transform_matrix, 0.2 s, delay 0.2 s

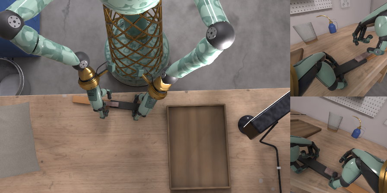R 426 -80 37, 8 41 -91, 99 -17 1, 21, tips 14 16 90, 14 63 91, 6 37 62. L 431 -1 -1, -9 -51 -86, -99 17 1, 13, tips 14 -22 91, 14 -55 92, 6 -38 52. Camera 566 38 1087, -16 0 -99, 3 100 0
right matrix: 0.154 0.985 0.076 0.426 0.897 -0.171 0.408 -0.080 0.415 0.005 -0.910 0.037; gripper: 0.021; thumb: 0.014 0.016 0.090; index: 0.014 0.063 0.091; middle: 0.006 0.037 0.062
left matrix: -0.142 -0.985 -0.093 0.431 -0.844 0.170 -0.509 -0.001 0.517 0.007 -0.856 -0.001; gripper: 0.013; thumb: 0.014 -0.022 0.091; index: 0.014 -0.055 0.092; middle: 0.006 -0.038 0.052

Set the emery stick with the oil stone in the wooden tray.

right matrix: 0.153 0.985 0.075 0.425 0.897 -0.170 0.407 -0.080 0.414 0.005 -0.910 0.051; middle: 0.006 0.037 0.061
left matrix: -0.142 -0.985 -0.094 0.431 -0.843 0.170 -0.510 -0.001 0.518 0.007 -0.855 -0.001; gripper: 0.000; thumb: 0.014 -0.026 0.089; index: 0.015 -0.049 0.089
